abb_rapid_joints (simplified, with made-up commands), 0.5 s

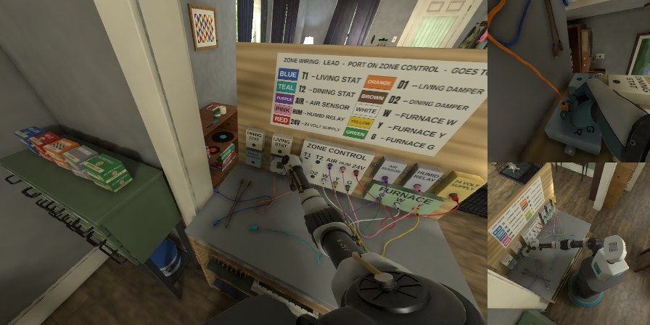R joints 35 31 55 54 -45 -94, 632 -506 928, 53 -44 -72, 64 77 0, 2, tips 18 36 124, 17 60 127, 7 45 62, -10 43 56, -22 42 51. Torso joints 442. Base. Head -25 39. Camera 69 -39 1556, 71 -32 -63, -42 -91 0
MoveAbsJ [35.0,30.9,54.8,54.0,-45.5,-94.3], v10, fine, tool0;
g_MoveTo 1.6;
Set_thumb [17.6,36.3,124.3];
Set_index [16.5,60.4,127.1];
Set_middle [6.9,45.4,62.4];
Set_ring [-10.0,42.6,55.7];
Set_little [-21.7,41.9,50.8];
Set_torso [442.1];
Set_base [0.0,0.0,0.0];
Set_head [-24.8,39.0];

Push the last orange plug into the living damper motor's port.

MoveAbsJ [28.4,32.1,68.1,49.9,-48.4,-83.9], v150, fine, tool0;
g_MoveTo 18.9;
Set_thumb [15.2,23.8,124.3];
Set_index [15.1,70.2,125.3];
Set_middle [6.4,44.4,69.7];
Set_ring [-9.9,40.9,61.4];
Set_little [-21.2,39.7,54.4];
Set_base [0.2,-0.2,0.0];
